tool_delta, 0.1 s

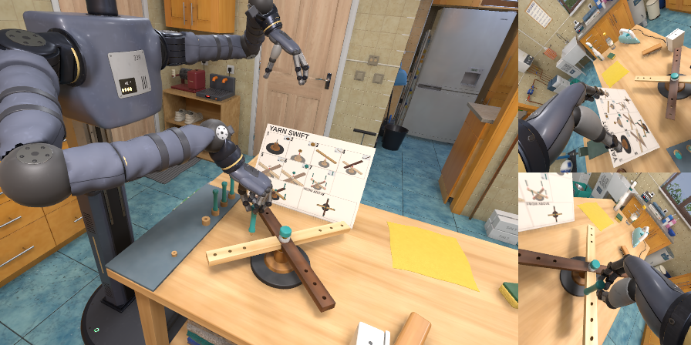R 23 437 581, 0 100 0, 100 0 -7, 8, tips 15 35 124, 24 64 125, 6 52 124, -10 43 56, -22 42 51. L 92 169 906, 0 100 0, -92 0 40, 96, tips 15 12 123, 21 -106 124, 4 -106 125, -13 -107 122, -28 -104 102. Base. Camera 648, 4 50 87, 100 -8 0

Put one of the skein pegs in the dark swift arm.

R463539495500500505492t501515495i498487496m500499499r500500500l501499501 L500500500 B500500500
